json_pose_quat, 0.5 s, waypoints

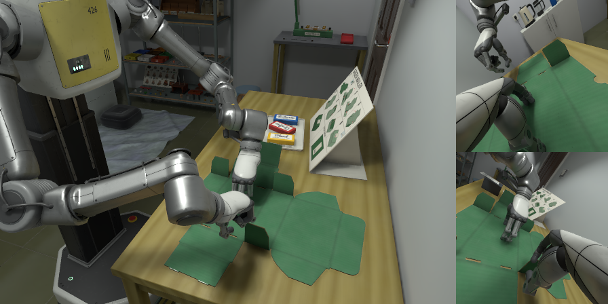R 654 -136 839, 8 18 -98, 35 92 19, 8, tips 17 33 123, 18 68 124, 7 47 80, -11 43 71. L 591 37 777, 1 -2 -100, -22 97 -2, 81, tips 10 3 133, 24 -92 135, 7 -96 135, -11 -45 64. Base. Camera 875 -633 1403, -37 76 -54, 90 44 0
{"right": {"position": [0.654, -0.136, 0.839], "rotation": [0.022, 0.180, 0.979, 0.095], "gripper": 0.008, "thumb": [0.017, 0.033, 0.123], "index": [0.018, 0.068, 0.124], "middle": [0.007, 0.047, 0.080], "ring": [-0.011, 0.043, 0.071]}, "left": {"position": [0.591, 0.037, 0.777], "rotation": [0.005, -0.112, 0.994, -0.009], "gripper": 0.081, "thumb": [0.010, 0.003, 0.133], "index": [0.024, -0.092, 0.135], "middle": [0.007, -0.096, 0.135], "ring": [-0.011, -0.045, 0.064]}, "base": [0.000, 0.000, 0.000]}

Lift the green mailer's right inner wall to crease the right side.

{"right": {"position": [0.595, -0.245, 0.804], "rotation": [0.014, 0.106, 0.982, 0.153], "thumb": [0.017, 0.034, 0.123]}, "left": {"position": [0.589, 0.037, 0.761], "rotation": [0.001, -0.109, 0.994, -0.008], "gripper": 0.065, "thumb": [0.011, -0.008, 0.134], "index": [0.025, -0.095, 0.136], "middle": [0.007, -0.095, 0.136], "ring": [-0.011, -0.044, 0.065]}}
